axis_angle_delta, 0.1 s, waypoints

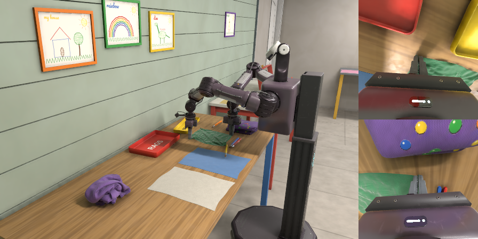R 358 -116 797, -1 0 -100, -100 -3 1, 2. L 571 78 796, 0 0 -100, 31 -95 0, 2. Base. Camera -280 1641 1486, 49 -82 -31, -86 -51 0

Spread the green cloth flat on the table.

right position: -0.4 -0.5 0.1; rotation: -0.56 -0.14 0.82 0.3; gripper: 0.4
left position: 0.4 0.6 0.0; rotation: -0.03 0.07 1.00 3.1; gripper: 0.0
base: 0.0 0.0 0.0
